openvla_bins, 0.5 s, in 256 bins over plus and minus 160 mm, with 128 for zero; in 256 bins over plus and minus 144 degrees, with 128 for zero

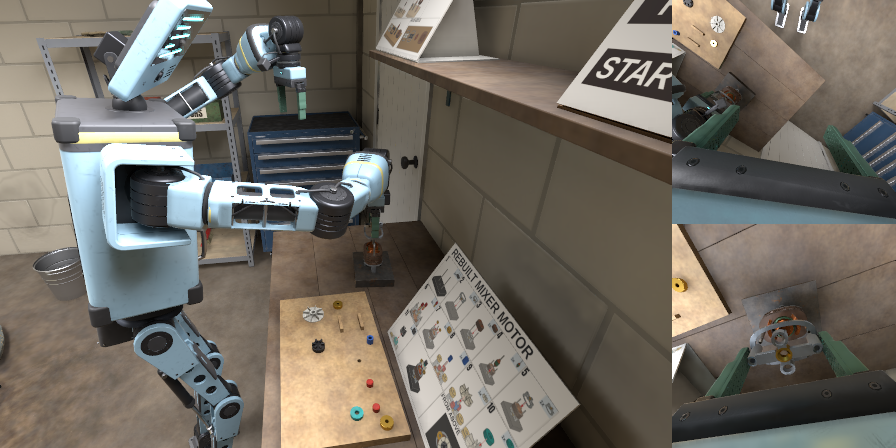R 115 6 1139, 2 88 48, -1 -48 88, 87. L -127 -327 1082, 2 88 48, -54 -39 74, 110. Base. Camera 1547, -2 -88 -48

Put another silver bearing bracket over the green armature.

128 136 132 128 128 128 169 128 128 128 128 128 128 255 128 128 128
